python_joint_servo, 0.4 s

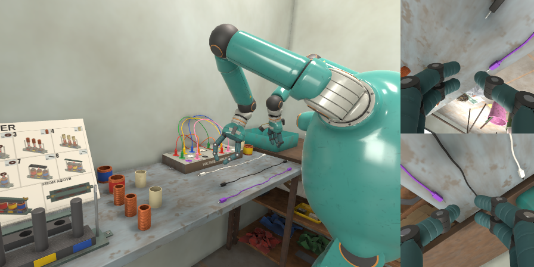R joints 121 47 -119 119 94 -76 120, 383 -203 137, 9 -45 -89, 84 -45 31, 17, tips 0 -17 145, 12 17 146, -12 16 147. L joints 121 48 -121 120 -86 74 -60, 382 217 134, 8 45 -89, -82 -47 -31, 16, tips 0 17 145, 12 -16 147, -12 -16 146. Torso joints 482. Base. Camera -166 860 411, 71 -67 -21, -68 -73 5
right.servo_j([2.105, 0.813, -2.071, 2.079, 1.637, -1.322, 2.088])
right.gripper.move(0.017)
right.move_thumb(0.000, -0.017, 0.145)
right.move_index(0.012, 0.017, 0.146)
right.move_middle(-0.012, 0.016, 0.147)
left.servo_j([2.120, 0.832, -2.116, 2.090, -1.508, 1.289, -1.049])
left.gripper.move(0.016)
left.move_thumb(0.000, 0.017, 0.145)
left.move_index(0.012, -0.016, 0.147)
left.move_middle(-0.012, -0.016, 0.146)
torso.move(0.482)
base.move(0.000, 0.000, 0.000)

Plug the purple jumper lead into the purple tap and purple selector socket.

right.servo_j([2.028, 0.581, -2.156, 2.125, 1.611, -1.411, 2.206])
right.move_thumb(0.000, -0.018, 0.145)
left.servo_j([2.029, 0.613, -2.195, 2.137, -1.542, 1.382, -0.919])
left.move_index(0.012, -0.017, 0.146)
left.move_middle(-0.012, -0.016, 0.147)
